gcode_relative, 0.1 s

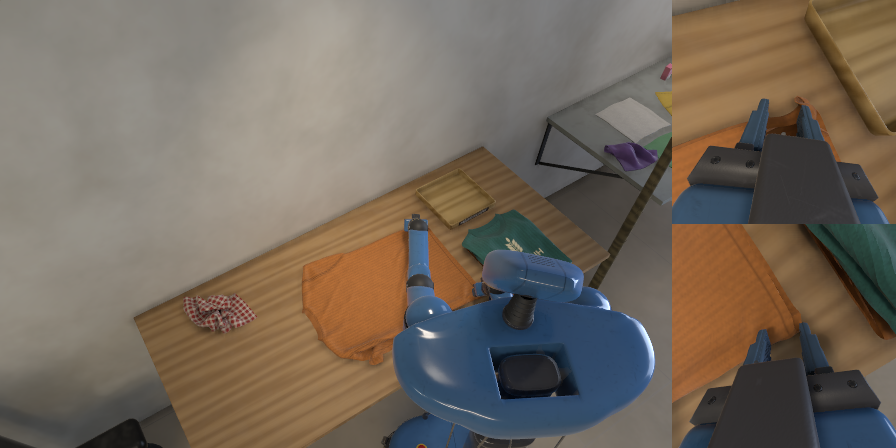R 483 -96 848, 45 2 -89, 4 -100 0, 40. L 852 116 846, 71 -7 -70, -10 -100 0, 40. Base. Camera -712 467 2741, 64 -1 -77, -5 -100 -3

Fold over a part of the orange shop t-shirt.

T1 G91 G1 X-1.9 Y-1.0 Z8.3 A0.0 B0.0 C0.0 S42.4
T2 G91 G1 X-2.1 Y0.8 Z8.1 A0.1 B0.4 C0.0 S41.2
